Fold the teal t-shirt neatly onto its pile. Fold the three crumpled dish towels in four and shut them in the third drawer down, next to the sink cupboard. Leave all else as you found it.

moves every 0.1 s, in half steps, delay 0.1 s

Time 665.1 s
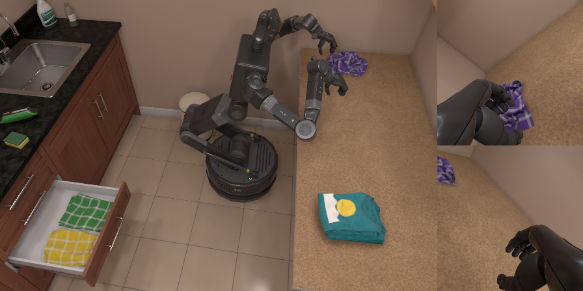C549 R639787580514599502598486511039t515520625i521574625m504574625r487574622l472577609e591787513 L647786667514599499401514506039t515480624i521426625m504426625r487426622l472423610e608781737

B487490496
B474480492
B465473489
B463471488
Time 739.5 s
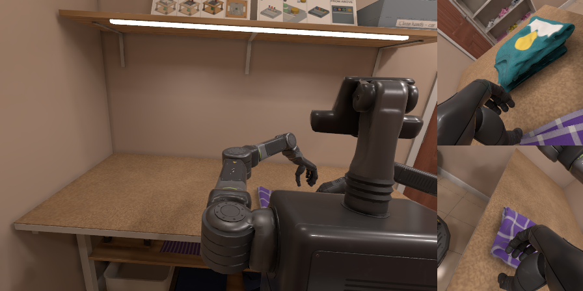C518 R601610409500600500403500523035t515522624i521571625m504572625r487572622l473574610e689574366 L603610464507600501401507492037t514479624i521427625m504427625r488426622l472424609e518568412

hold
L498498497 B499500500
B491499500
B477497499
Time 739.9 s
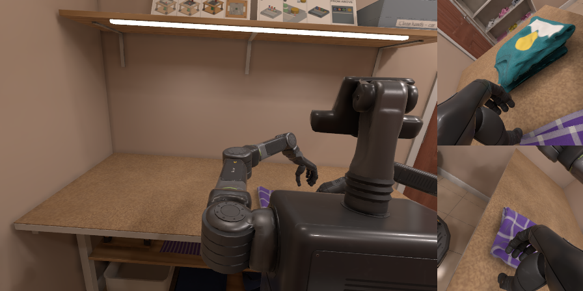C518 R601610409500600500403500523035t515522624i521571625m504572625r487572622l473574610e689574365 L603610464507600501401507492037t514479624i521427625m504427625r488426622l472424609e518568412

R499494491503500501500 B462496498
B452495498
R498496492 B446494498
B448494498
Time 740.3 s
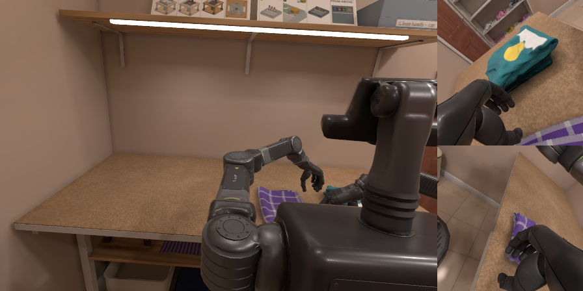C518 R602610394500600500403500524035t515522624i521571625m504572625r487572622l473574610e690574349 L604610449507600501401507493037t514479624i521427625m504427625r488426622l472424609e518568398

B455495498
R498502508 B468497499
B483498499
hold
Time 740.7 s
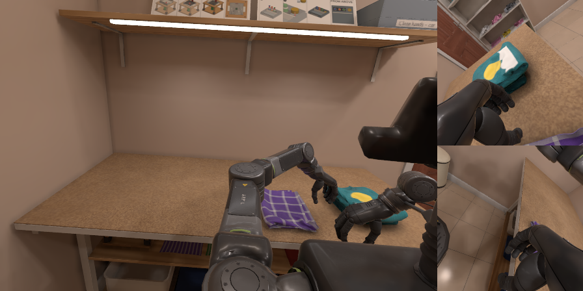C518 R604610373500600501403500524035t515522624i521571625m504572625r487572622l473574610e691574330 L606609428507600501400507493037t514479624i521427625m504427625r488426622l472424609e521569378

hold
hold
hold
hold
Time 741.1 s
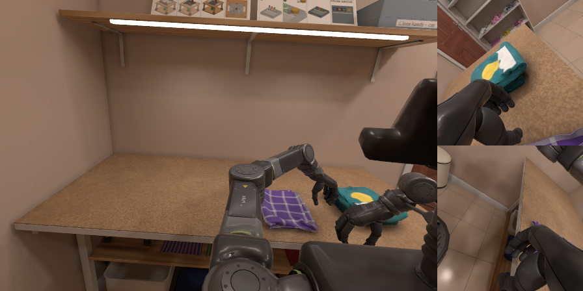C518 R604610374500600500403500524035t515522624i521571625m504572625r487572622l473574610e691574329 L606611429507600500400507493037t514479624i521427625m504427625r488426622l472424609e521569377

hold
hold
hold
hold
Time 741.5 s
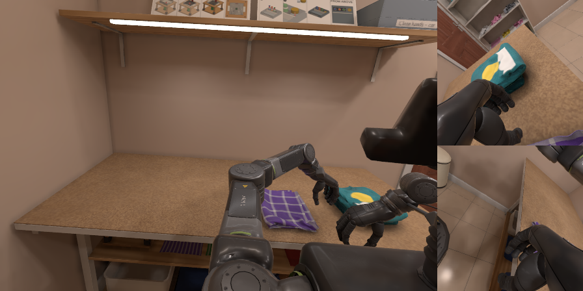C518 R604610373500600500403500524035t515522624i521571625m504572625r487572622l473574610e692574328 L606610427507600501400507493037t514479624i521427625m504427625r488426622l472424609e521568377

Rt500499500i500501500m500501500r500501500l500501500 L493496497500498500500
R496494505500508500500t500498500i500503500m500502500r500502500l500502500 L477492497500492500500t501502500i500499500m500499500r500499500l500499500
R496490512500514500500t500497500i500503500m500503500r500503500l500503500 L460488498500486500500t501503500i500497500m500498500r500498500l500497500
R494490517500518500500t500496500i500504500m500504500r500504500l500504500 L450488497500482500500t500503500m500497500r500497500
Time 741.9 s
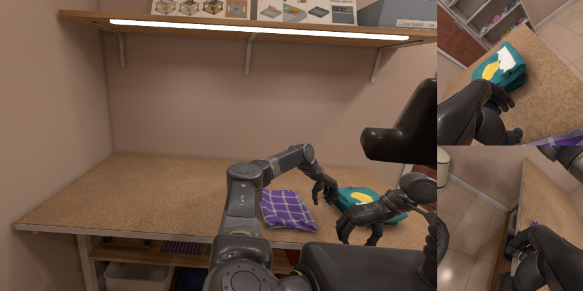C518 R604610374500600500404500526037t515521624i521573625m504573625r487573622l473575610e691574329 L605609427507600501401507490038t515479624i521427625m504427626r488426622l472424609e518568378

R495492519501520502500 L448488494500480500500i500498500l500498500
R493492520501520502500t500496500i500504500m500504500r500504500l500504500 L445488491498478501500t500503500i500497500m500497500r500497500l500497500
R493492520500522500500 L444490489499476503500i500498500l500498500e436476494
R491492524502524499500t500494500i500505500m500505500r500505500l500505500 L440490489499474503500t500504500i500496500m500496500r500497500l500496500e433472489
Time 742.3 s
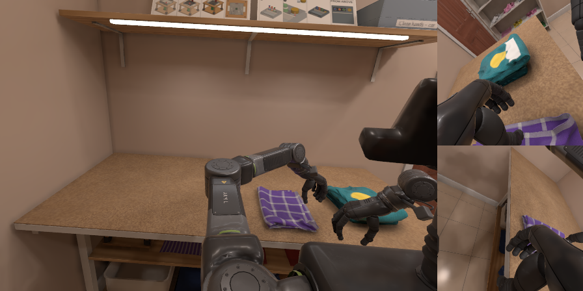C518 R603608378499600500408499538044t515517624i521576625m504576625r487577622l473579610e691573330 L595608427506600502403506478043t515482624i521424625m504424626r487423622l472421609e503566378

R489494525503526501500t500498500i500502500m500502500r500502500l500502500 L437492488498472501500t500502500i500498500m500498500l500498500e437478488
R489494528501528502500t501494500i500506500m500506500r500506500l501503500 L436494487498472501500t500505500i500496500m500496500r500496500l500496500e437476484
R488498530500530500500t501498500i500502500m500502500r500502500l500502500 L435496485498470501500t500502500i500498500m500498500r500498500l500498500
R486500532500530500500t500494500i500506500m500506500r500506500l500504500 L439496483498468501500t500505500i500495500m500495500r500495500l501498500
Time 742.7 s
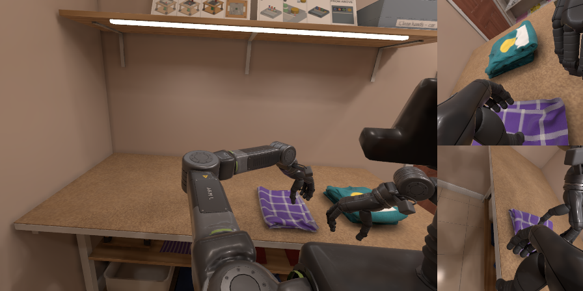C518 R601607384498600501418498557055t515512624i521582625m504582625r487582622l473584610e689572333 L580606425504600502410505456051t515486624i521420625m504420626r487419622l472417609e488560375

R484500533502530499500t500498500i500502500m500502500r500502500 L439498480499468503500t500502500i500498500m500498500r500498500l500499500
R483502531502530499500t500494500i500506500m500506500r500506500l500504499 L443498478499468503500t500506500i500494500m500495500r500494500l500495500
R482506532500530500500t500498500i500501500m500501500r500501500l500502499 L447502478498468501500t500502500i500498500m500498500r500498500l500497500
R482510532500528500500t500495500i500505500m500505500r500505500l500505498 L452508475498470501500t500506500i500494500m500494500r500494500l501497499
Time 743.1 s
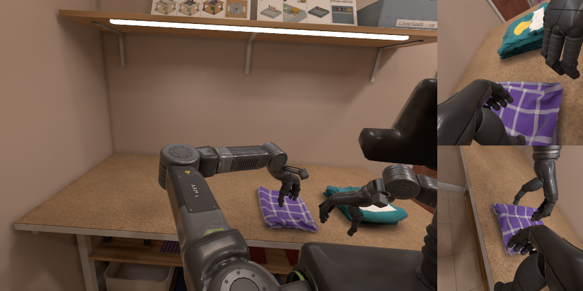C518 R598608391499600501431498573063t515508624i521586625m504586625r487587622l473588609e685572339 L569606422503600502422504438059t515490624i521416625m504416626r487416622l473414609e476555370

R482510529502526499500t500498500i500502500m500502500r500502500l500503499 L457512470498472501500t500502500i500498500m500498500r500498500l500499500e467486480
R481510527502526499500t500495500i500505500m500505500r500505500l499506498e473498530 L463516469498474501500t500506500i500495500m500495500r500495500l499493498
R482510525502524499500t500498500i500501500m500502500r500501500l499503499e474496527 L467516468498476501500t500503500i500498500m500498500r500498500l499495498
R483512522502520499500t500496500i500503500m500504500r500503500l499504498 L471516471498478501500t500505500i500495500m500495500r500495500l500495498
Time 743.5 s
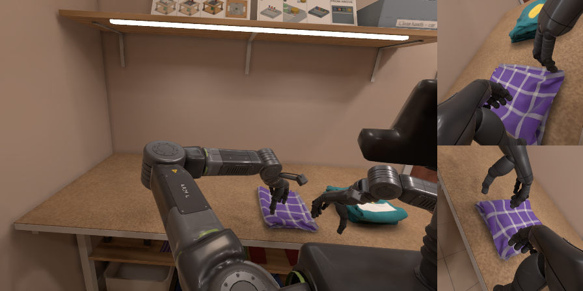C518 R594610399499600501450499587073t515503624i521591625m504591625r487592622l473592608e679572346 L558609415502600502439503421070t515495624i521410626m504411626r487410622l473409609e468552366

R484512521500518500500t500498500m500502500l500502499 L474516471498478501500t500503500i500498500m500497500r500497500
R486512520500518500500t500497500i500503500m500503500r500503500l500503499 L478518471500480500500t500504500i500496500m500496500r500496500l499494498
R487510517502516499500i500502500 L482516474501484502500
R491504508502510499500 L488508484499490503500
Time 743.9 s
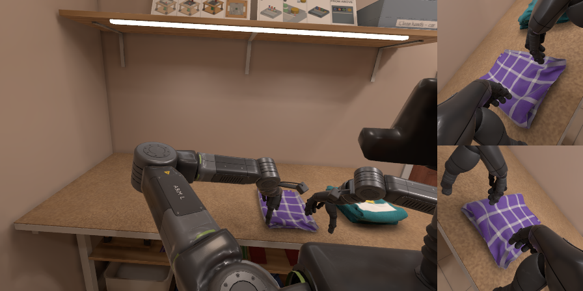C518 R591613404499600501464499593080t515499624i521594625m504595625r487595622l473594608e673573351 L552613409502600502453503412080t515501624i521406626m504406626r487405622l473405607e464553363

Rl500502499
R501498497 L501498497500500500500
L502498499
hold
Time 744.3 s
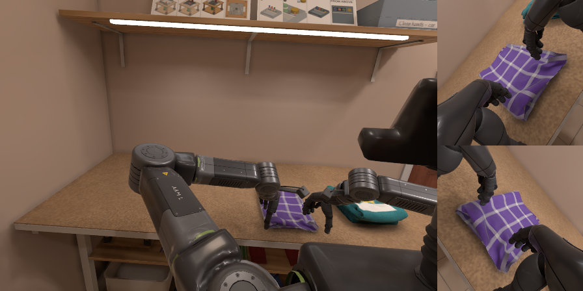C518 R590614405500600502468498595083t515498624i521596625m504596625r487596622l473596607e672573352 L550614407501600502458502409083t515502624i521404626m504404626r487404622l472403606e464553363

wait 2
R502498499
L502498499
hold
L501498497
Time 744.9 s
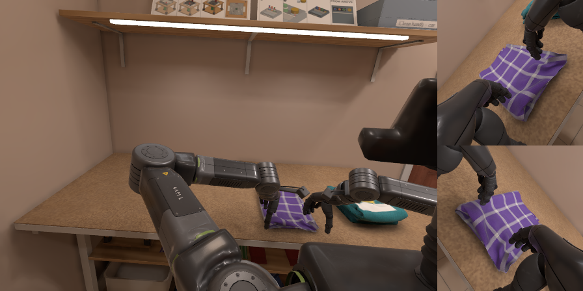C518 R590614405500600502468498595083t515498624i521596625m504596625r487596622l473596607e672573352 L550614407501600502457502410083t515502624i521404626m504404626r487404622l472403606e464553363

hold
hold
R499510498 L499510498
R496520498 L501520497
R496526498 L501526497
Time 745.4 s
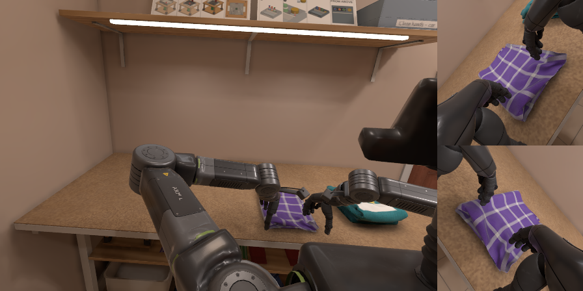C518 R590616405500600502468498595083t515498624i521596625m504596625r487596622l473596607e672574352 L550616407501600502457502410083t515502624i521404626m504404626r487404622l472403606e464554363

R496524498 L500522500
R499518498 L499518498
R499512498 L499512498
R502510499 L501510497
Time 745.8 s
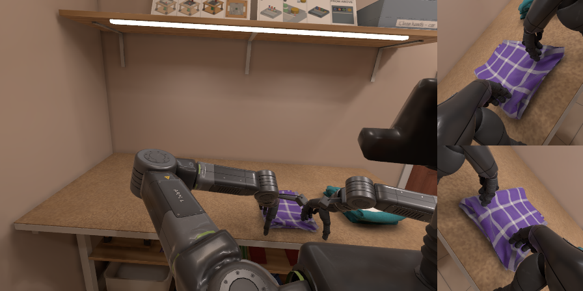C518 R589621405500600502468498595083t515498624i521596625m504596625r487596622l473596607e671577352 L551621407501600502457502410083t515502624i521404626m504404626r487404622l472403606e464557364

R499510498 L501510497
R501510497 L499510498
R501508497m500499500l499501500 L499508498i500499500r500501500
R500506493504500502500 L500506493503500498500i500501500
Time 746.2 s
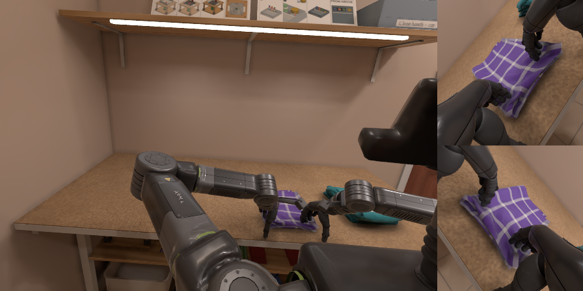C518 R589623405500600502468498595083t515498624i521596625m504596625r487596622l473596607e671578352 L550624407501600502457502410083t515502624i521404626m504404626r487404622l472403606e464558364

R499506487507500503500t500501500i500499500r501499500 L499506487505500497500t500499500m500501500e493506497
R499506482507500503500m501498500 L499506482507500496500t501495501r500504500l500504502e492504495
R499508482507500503500t500502500i500498500m501497500r500499500l500499500 L499508482507500496500t501491501i500503501m500503500r500505500l500505502
R500510484508500502500i500499500 L499512482508500498500t503488501i500506501m500504500
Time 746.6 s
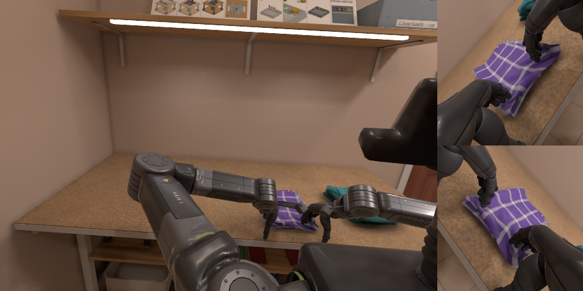C518 R589624403498600507468493594079t513501624i521595625m504595625r488595622l472596606e673580351 L551623405503600506457507410078t512498625i521405626m504405625r487407622l472405607e463559364

R500514481508500502500t503499500i500499500m500499500r500499500 L498516480510500497500t503493501i500504501m500503500
R500518481509500504500t505497500m500499500 L499520482509500495500t504493500i500504500m500503500r500502500l500501501
R500520481509500504500t505498500i500497500m500497500r500498500l500498501 L500522484509500495500t505505500i500497499m500501500r500499500l500499500
R500520484509500504500r500497500l500499501 L500524484510498494500t506507500i500498499
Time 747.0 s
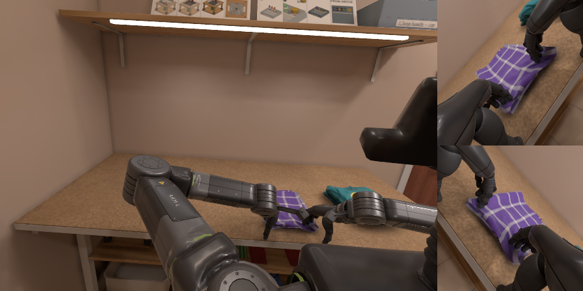C518 R589624400496599513468487594074t512504624i521594625m504594625r488594622l472595606e675581349 L550623402506599512457513411065t509489624i521411627m504409625r487410622l472408608e461560363

R498506489510502506500t501502500i500497500m500497500r500498500l500496502 L499526487510498494500t507507500i500502499m500502500r500501500l500501500
R497506488508502505500t500504500i500498500m500499500r500494500l500495502e507506491 L500528484510498494500t509508501
R498506489508500502500t500510501i500495501m500496501l500495502 L501528483510498494500t510506501i500500499m500502500
R497504490508500502500t499503500i500494500m500494500r500497500l500498501 L501530483510498494500t509503501i499500500m500500499r500504500l500502501
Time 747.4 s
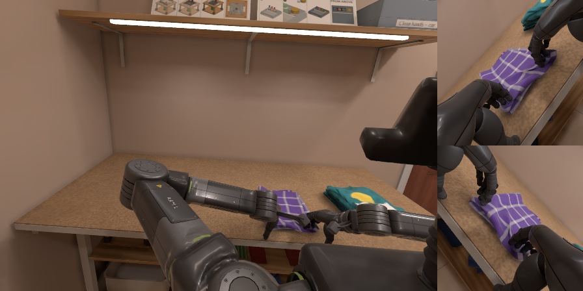C518 R588626398494598520469479593073t516505624i521592625m504594625r488589622l472591609e676584347 L551623401508598519458520411060t506486623i521412625m504411625r487411622l472410608e459562362

R497504490507500503500t499503500m500495500r500496500l500496500 L502532485510498494500t510505501i500503500m500503500r500502500l500504501
R498504489507500503500i500496500m500495500l500497500 L503532486509498492500t511503502i500502500m500501500r500505500l500505501
R499504491507502503500t500503500i500494500m500495500r500495500l500498499 L503532489508498493500t512506503i500503500m500503500r500502500l500502500
R500504493508502502500m500495500l500502499 L504532488508498493500i500506500m500505500r500504500l500502500
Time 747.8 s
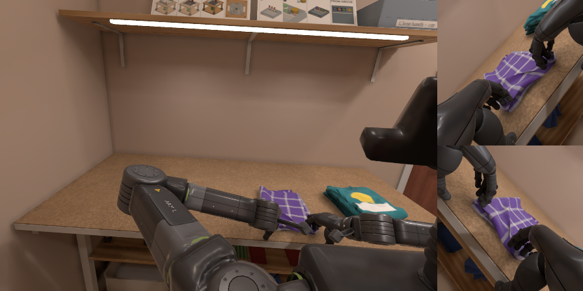C518 R587626396492596527470472591064t515510624i521587625m504590625r488584622l473583611e677587345 L551623399510596525459527413052t502480621i521413625m504412625r487415622l472414610e458565361

R499504494508500502500i500495500m500495500l499503498 L504532488508498493500
R500504496504500502500t500501500m500495500l499503498 L505532492505500492500t512510503m500504500
Rm500495500l499508498 Lt514513504
Rm500495500 Lt517516504
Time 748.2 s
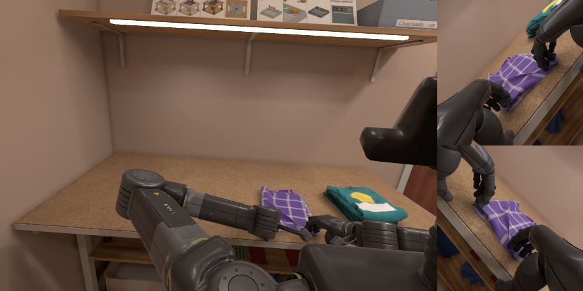C518 R587627395490594532471467590058t515512624i521583625m504586625r488582622l473583611e678589344 L551623397512595530460532414043t500476620i521419625m504418625r487417622l472416610e458568361

Rt500503500m500499500r500497500 Lt519518504
R501502502t500508500i500496500m500498500 Lt522520504
R501500502497500499500t500501500i500499500m500499500r500499500l500495500 L505530497t524522504
R499498503489500497500t500497500i500499500m500495500r500502500l499496500 L505522497t527523504
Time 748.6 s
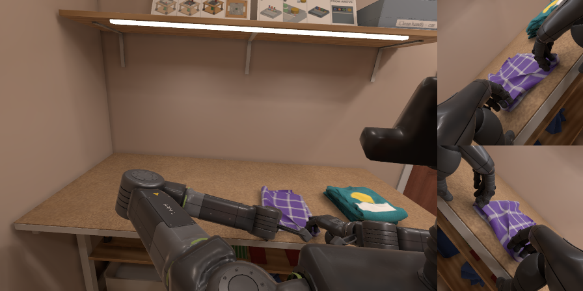C518 R587627395490594532471467590052t515517624i521582625m504586625r488579622l473590609e678589344 L551623398512595531460533414044t501477621i521419625m504418625r487418622l472416610e458568361

R500496504483500494500 L506514494t529524503
R500494504480498493500i500498500m501494500l500498500 L508506493t527525502
R501494502478498494500 L504486500t506504500e500494500
R500494500477500493500m500495500 L501472497t491491500e501484497
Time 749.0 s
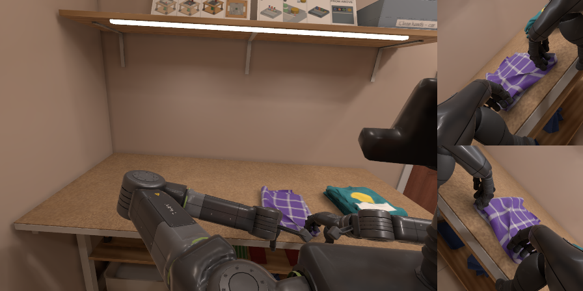C518 R587625396493598521469478593054t515512624i521581625m504583625r488581622l472585609e676586346 L552624398513595529460532414067t528501624i521419625m504418625r487418622l472416610e458569361

R500496500477500493500m500495500 L501474497t488498500r500501500l500501500e498484497
R500496500477500493500i501500500 L501480502500500500500t492496499
R500496500477500493500 L500490504497500502500t496495500m500501500
R500496500479498492500m500496500 L500494507495500503500
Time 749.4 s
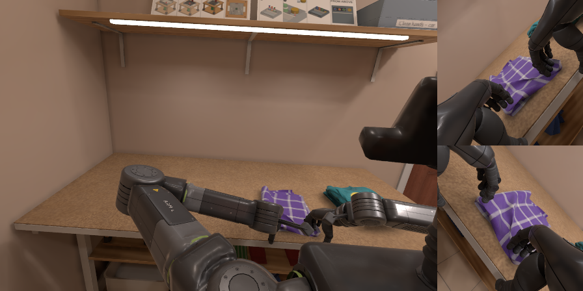C518 R587624396498600505469494595054t515512624i521581625m504581625r488582622l472584609e673581350 L552619398513595529461532414060t516494624i521419625m504418625r487418622l472417610e457565360

R500496500480498493500 L501492509494502501500t499499500m500500501
R499498503485500495500 L501492509492502502500t500495500i500504500m500502500
R501502506i500499500 L499492510493500504500t500498500i500501500m500501500r500501500
R502502508m500499500 L500492512493500504500t500497500i500501500m500501499l500501500
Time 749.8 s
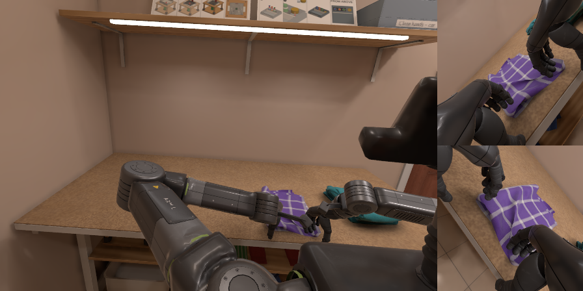C518 R587623396502600494468506595052t515512624i522580625m504578625r488582622l472584609e670578353 L551618400511596524459526412053t515488625i521421625m504420625r487418622l472417610e458563360

R502502508i499501500m499501500 L501490513491502505500
R503502510m499502501 L501490513491502505500
R503502510t500501500i499502501m500503501e499494503 L501490513492502502500r500501500
R502502511i499503501m500503501 L500492512492502502500t500495499i500502500m500501500
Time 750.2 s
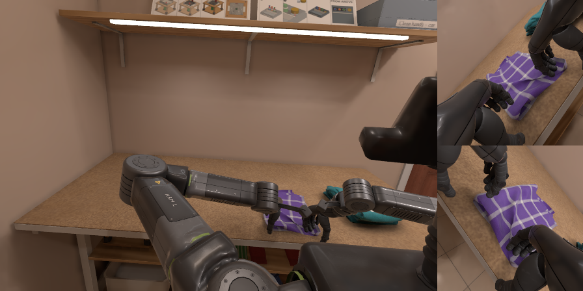C518 R587623398502600494468507594051t515512624i521579625m504577625r488582622l472584609e670578353 L551616403508598518458520411051t515487624i521421625m504420625r487419622l473418610e459559361

R503502512m500504501 L500490512493500504500t500499500i500501500
R503502512i500504500m500504500 L502490511493500504500l500501500
R503502510i500504500m500504500r500499500l500499500 L501492509495502503500t500501500r500501500
R503502510i500504500 L500492507495502503500e505488501
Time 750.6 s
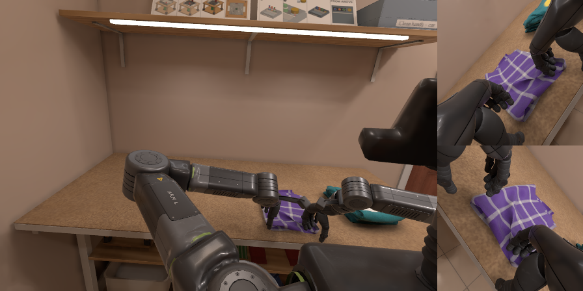C518 R587623401502600494468507594051t515513624i521578625m504579625r488581622l473584609e669577354 L551615405506599512457513411049t515486624i521422625m504421625r488420622l473418610e461557362

R503502510i500505500m500504501 L500494507494500501500e505486501
R501502506
L500498500500500500500
hold
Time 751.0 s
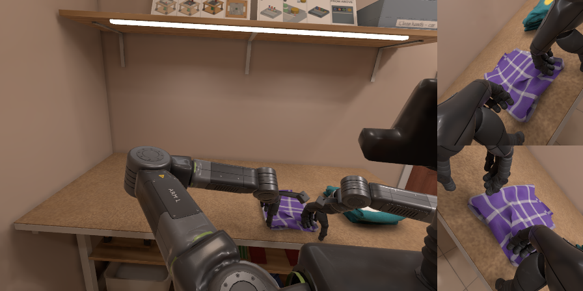C518 R588623402502600494468507594052t515513624i521580625m504580625r488581622l473583609e669577354 L551614406505599509456510411049t515485624i521422625m504421625r488421622l473419610e462555362

hold
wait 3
Ri501503500 L507492519497506502500t500499500r500501500l500501500
L512482539493512504500t500494500i500503500m500501500r500502500l500502500
L517478553493516504500t500498500i500502500l500500499
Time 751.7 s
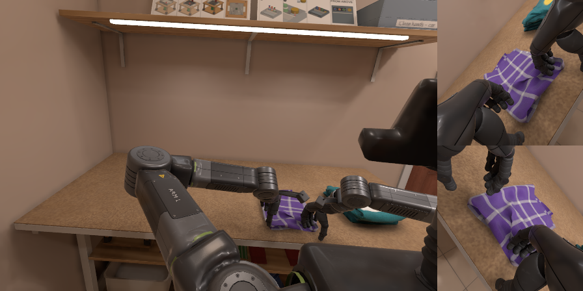C518 R588623402502600494468507595053t515513624i521581625m504581625r488581622l473583609e669577354 L552613408505600508454509412049t515485624i521422625m504421625r488421622l473419610e462554362

L522478557491518505500t500496500i500502500r500503500l500503500
Ri500502501 L528482558492520507500t500490499i500505500m500503500l500502500
L534486561492522507500t500499500i500502500l500503500
L541496562491522505500t500497500i500502500m500501500e569504533
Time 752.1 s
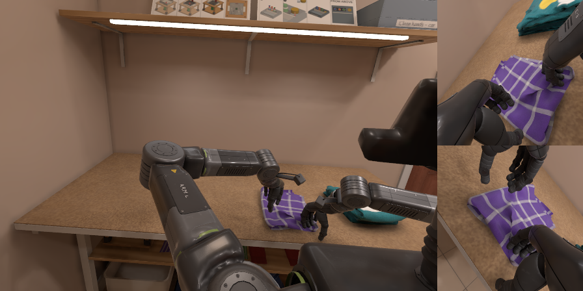C518 R588623403502600494468507595053t515513624i521581625m504580625r488581622l473583609e669577354 L556609420501600501443502418040t515479624i521425625m504423625r488424622l473422609e470552367

Ri500502500 L547500560494520506500t500504500i500499500m500501500r500501500
L552506553495518508500t500503500m500502500
L556512548496516505500t500502500i501500500r500501500l500501500
L555516542498514504500t500497500i500502500m500499500
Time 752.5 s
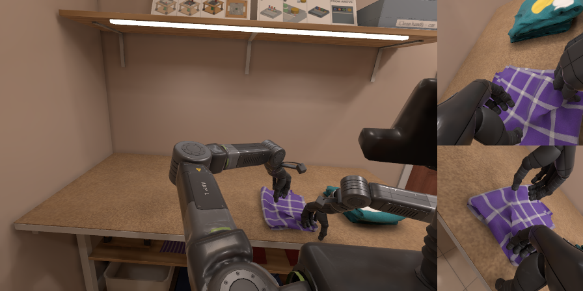C518 R588623403502600494468506595053t515513624i521580626m504581625r488581622l473583609e669577354 L566610433495600495431493428039t515479624i521426625m504425625r488425622l473423609e487555374

L551518535498514504500t500492499i500504499m500499500r500501500
Rm500502501 L548520530498512504500t500500501i499500500
Ri500502499 L541520522498510504500t500503501i500499501m500502501
L525520511i500498501
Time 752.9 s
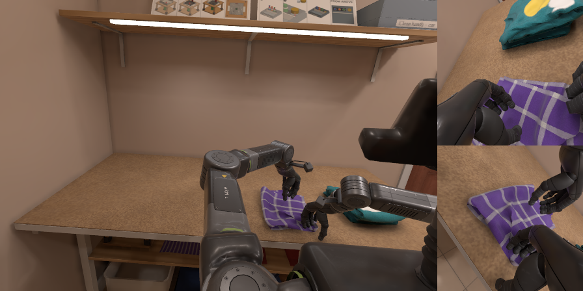C518 R588623403502600494468506595053t515513624i521581626m504581625r488581622l473583609e669577354 L578614441492599492424489436033t515475624i521429625m504425625r488426622l473424609e505561378

L508520502
Ri500501500m500502500 L497520499
L496522498
L499520498
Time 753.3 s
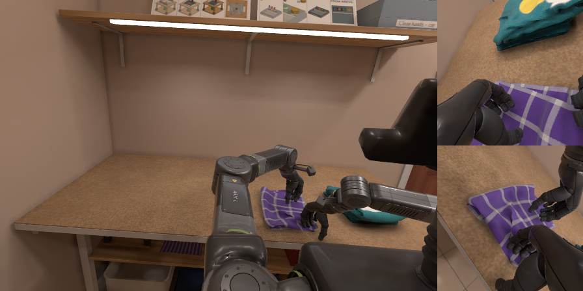C518 R588623403502600494468506594053t515513624i521582625m504580625r488581622l473583609e669577354 L581619443491599492422488438037t515479625i521427626m504427626r488426622l473424609e511565378

Ri500500501 L499520498
Rm500502501 L496512505
L493502509
Ri500499500 L491502512
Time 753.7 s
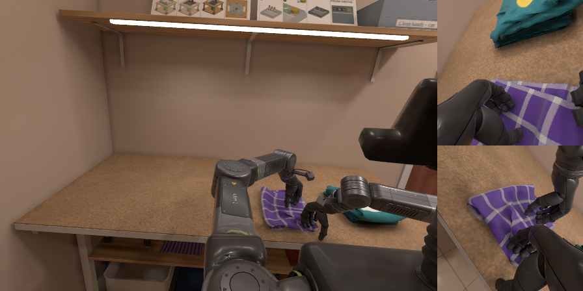C518 R588623402502600494468506595053t515513624i521581626m504581625r488581622l473583609e669577354 L581623443491599492422488438037t515479625i521427626m504427626r488426622l473424609e511567378

L491502512i500499500
L491502512m500499500
L491502512
L491502512
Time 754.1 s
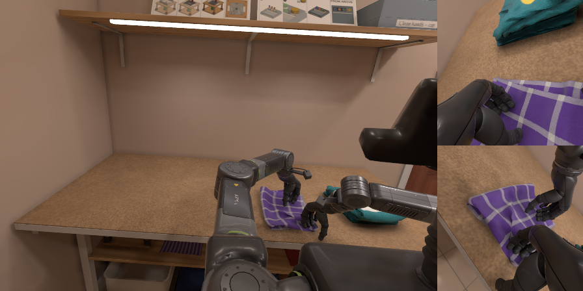C518 R588623403502600494468506595053t515513624i521581625m504581625r488581622l473583609e669577354 L580623446491599492422488438036t515479625i521428625m504428625r488426622l473424609e513568378

L491500512i500498500
Ri500499500m499501500 L491500512
L492502514i500498500
L491500512i500498500m499498500
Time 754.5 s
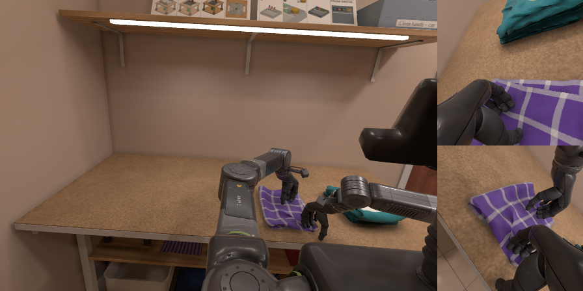C518 R588623403502600494468506595053t515513624i521581625m504580625r488581622l473583609e669577354 L579623449491599492422488438037t515479625i521428625m504427625r488426622l473424609e515569378

L490500511
Rm500501501 L492500507
hold
Ri499498500 Li499498501
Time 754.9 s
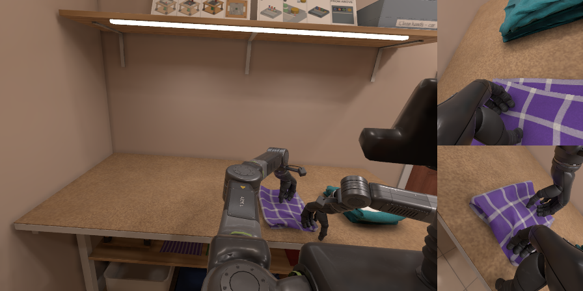C518 R588623403502600494468506595052t515513624i521581625m504580625r488581622l473583609e669577354 L578623451491599492422488438037t515479625i521427625m504427625r488426622l473424609e518570378

hold
L497498499
R501494497i500499500 L497480499m500499501
R501486497 L496460500t500501500i499497501m501499501
R499480498 L495456496502496499500i500499500m501500500l500499500e488470500
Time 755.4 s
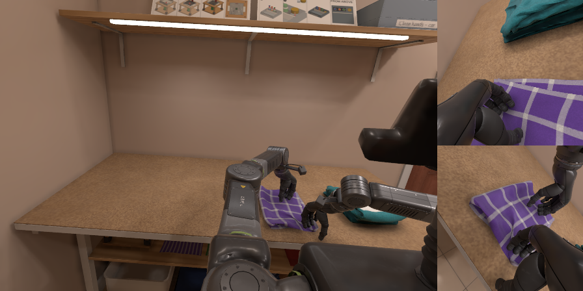C518 R588622403502600494468507595052t515513624i520579625m504581626r488581622l473583609e669577354 L578620451491599492422488438039t515479625i521426626m503426626r488426622l473424609e518569378

R498476497i501501500 L489466486503492498500t500502500m500500499r500499500l500498500
R498478497m500499499 L474472471504488495500
R497482499503498501500 L459476459506486494500t500502500i500499500m500498500r500498500
R498488501504496502500 L446480441506486494500t500502500r500498500l500499500
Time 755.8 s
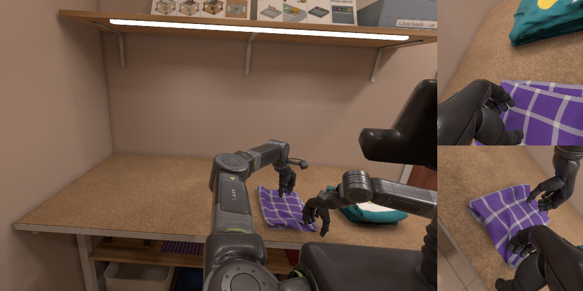C518 R588618402502600494468507594052t515513624i521580625m504581625r488581622l473583609e669575355 L574614448493600495427491432041t515481625i521425626m504425625r488425622l473422609e509563378

R499490503505496501500 L440482426505484492500i500498500l500498500
R501490506507496503500 L439486417505484492500t500502500m500498500r500498500l500498500e392462467
R502490511507494503500i500501500m500501500r500501500l500501500 L445490416506484494500e409468464
R503494512507494503500 L461496423504484495500t500503500i500498500m500497500r500497500l500498500e429482468
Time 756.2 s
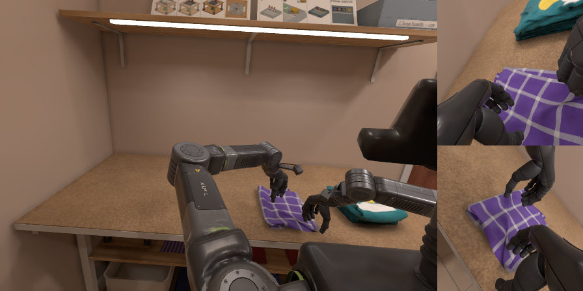C518 R588616404501600498465502594052t515513624i521580625m504580625r488581622l473583609e670575354 L562610433499600499435499424045t515483625i521423626m504423625r488423622l473421609e483555373

R504496514507496503500 L473506435502486496500t500502500m500499500e453490477
R505496516505496501500 L481512441502486496500t500503500i500497500m500498500r500497500l500497500e465494481
R504498514505496501500t500499500 L486520445502486499500l500498500e473500486
R503496512505496501500 L489518451503488498500t500502500i500497500m500497500r500498500l500498500e479504489
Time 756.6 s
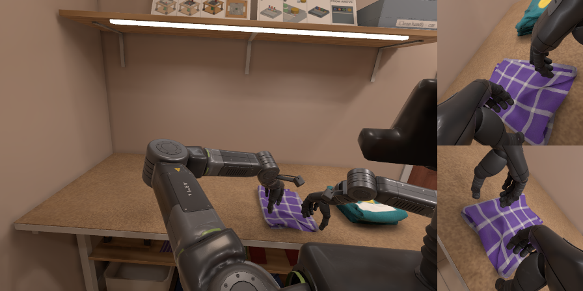C518 R589616408499600502461498592053t515513624i521581625m504581625r488582622l473584609e671575353 L556612419502600503444503417050t515486625i521421626m504421625r488420622l473418609e470551367

R502498511505498501500 L492520456503490498500m500498500e487508494
R501498506 L495512473502494499500l500499500
hold
hold
